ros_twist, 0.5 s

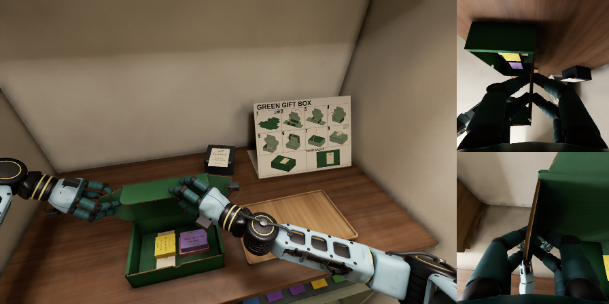R 516 21 1049, 69 72 7, 9 1 -100, 0, tips 18 -4 130, 19 9 130, -19 4 129, -19 -8 131. L 559 204 982, -1 -79 -62, 100 1 -3, 0, tips 19 5 130, 19 -8 131, -19 -8 131, -19 4 129. Base. Head -13 38. Camera 138 -19 1443, 77 -17 -61, -22 -98 0

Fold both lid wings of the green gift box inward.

right_twist: {linear: {x: 0.007, y: -0.002, z: -0.030}, angular: {x: -0.01, y: -0.58, z: -0.02}}
right_gripper: {position: 0.000}
right_thumb: {thumb_x: 0.000, thumb_y: 0.000, thumb_z: 0.000}
right_index: {index_x: 0.000, index_y: 0.000, index_z: 0.000}
right_middle: {middle_x: 0.000, middle_y: 0.000, middle_z: 0.000}
right_ring: {ring_x: 0.000, ring_y: 0.000, ring_z: 0.000}
left_twist: {linear: {x: -0.001, y: 0.002, z: 0.000}, angular: {x: 0.00, y: 0.00, z: 0.00}}
left_gripper: {position: 0.000}
left_thumb: {thumb_x: 0.000, thumb_y: 0.000, thumb_z: 0.000}
left_index: {index_x: 0.000, index_y: 0.000, index_z: 0.000}
left_middle: {middle_x: 0.000, middle_y: 0.000, middle_z: 0.000}
left_ring: {ring_x: 0.000, ring_y: 0.000, ring_z: 0.000}
cmd_vel: {linear: {x: 0.000, y: 0.000}, angular: {z: 0.000}}
head: {pan: 0.00, tilt: 0.00}
